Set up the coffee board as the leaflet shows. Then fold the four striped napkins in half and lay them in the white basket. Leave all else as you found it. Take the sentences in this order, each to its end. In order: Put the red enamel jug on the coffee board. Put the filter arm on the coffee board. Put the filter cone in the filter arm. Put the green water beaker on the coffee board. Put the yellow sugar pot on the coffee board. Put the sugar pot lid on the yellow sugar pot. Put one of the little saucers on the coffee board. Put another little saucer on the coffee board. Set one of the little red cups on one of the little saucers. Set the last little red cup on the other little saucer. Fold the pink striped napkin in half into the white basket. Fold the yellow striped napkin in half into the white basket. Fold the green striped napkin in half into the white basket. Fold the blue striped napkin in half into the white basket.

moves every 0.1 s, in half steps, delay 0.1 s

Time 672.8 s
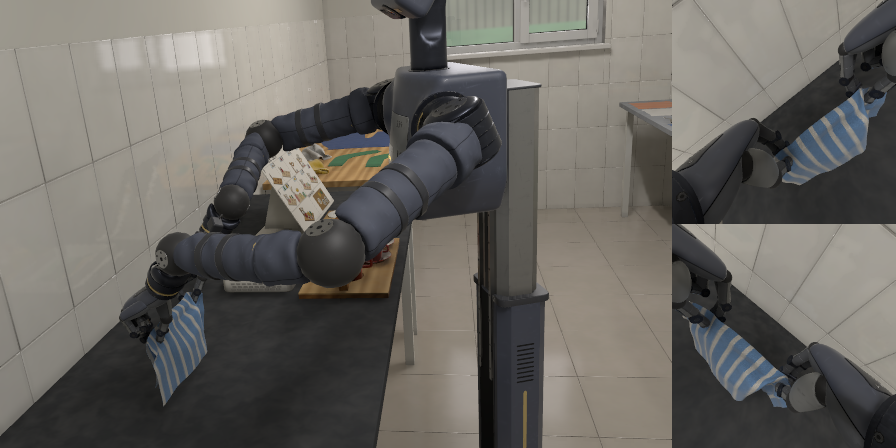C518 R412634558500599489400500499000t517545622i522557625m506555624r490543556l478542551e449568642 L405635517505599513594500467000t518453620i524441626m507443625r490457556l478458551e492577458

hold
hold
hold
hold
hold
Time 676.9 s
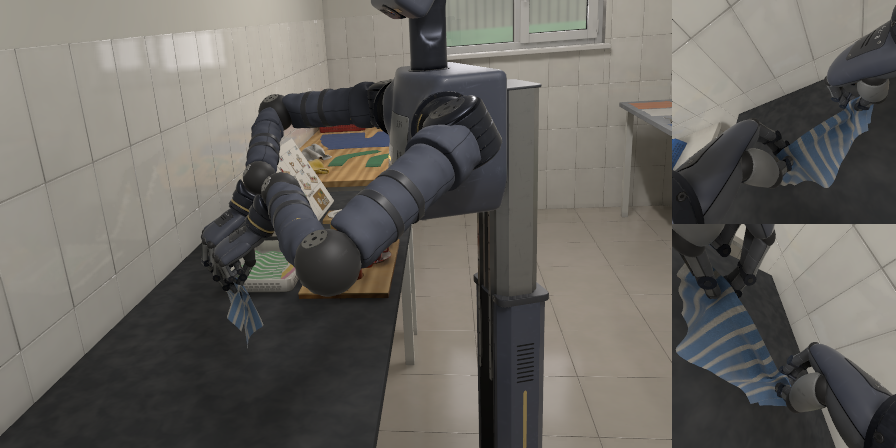C518 R426628582491599515414500449000t516545622i522557625m506555624r490543556l478542551e456555665 L441622544499599514599500513000t519453621i524440626m508444625r490457556l478458551e490582462

hold
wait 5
L500500500 B500500503
B500500509
B500500518
B500500527
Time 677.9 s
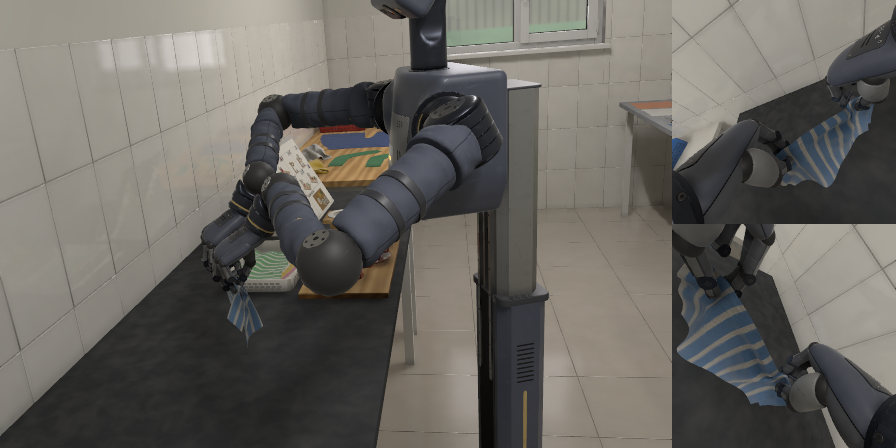C518 R425628581491599515415500448000t516545622i522557625m506555624r490543556l478542551e455555664 L441622543499599514599500513000t519453621i524440626m508444625r490457556l478458551e491582462

R501500496 L501500496 B500500535
B500500542
B500500548
B500500555
R501500498500498500500 B500500561
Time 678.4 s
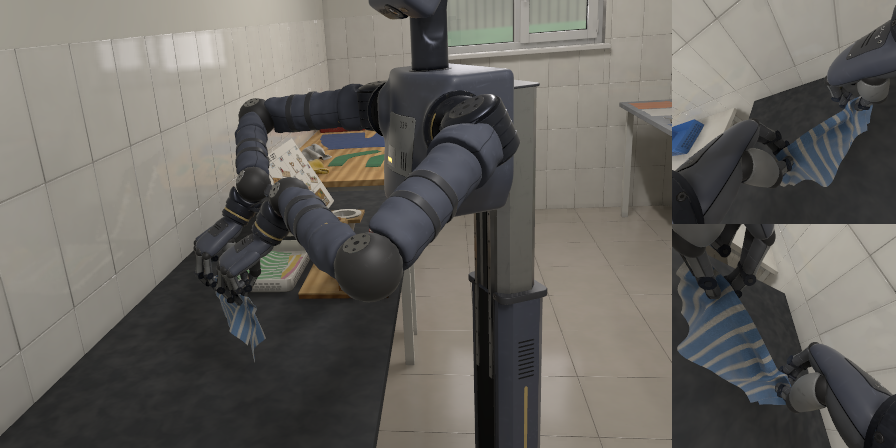C518 R426628560489599513424500435000t516545622i522557625m506555624r490543556l478542551e440555644 L447622525496599514596500528000t519453621i524440626m508444625r490457556l478458551e511582452

L501500498 B500500566
B500500571
B500500576
B500500579
B500500582
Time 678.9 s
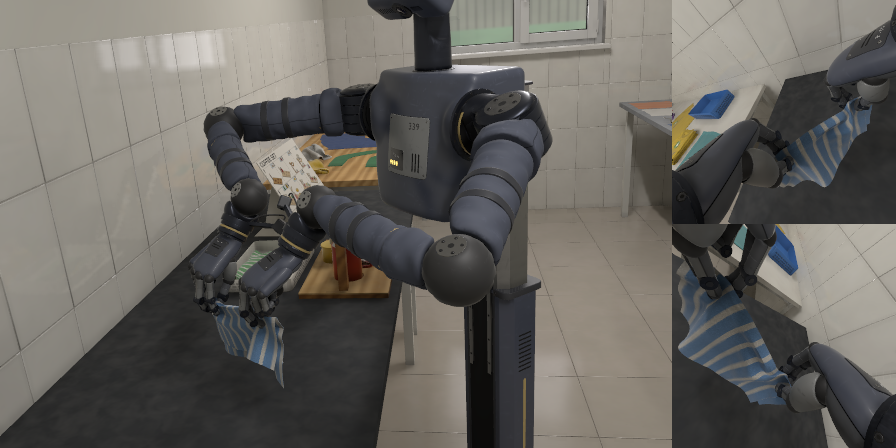C518 R432628531487599510441500419000t516545622i522557625m506555624r490543556l478542551e427555619 L460622501493599512587500550000t520453621i524440626m508444625r490457556l478458551e537582446

L503498500499498502500m497513493 B500500584
Rt503524488 B500500585
L501500501500500500500 B500500585
B500500585
B500500584
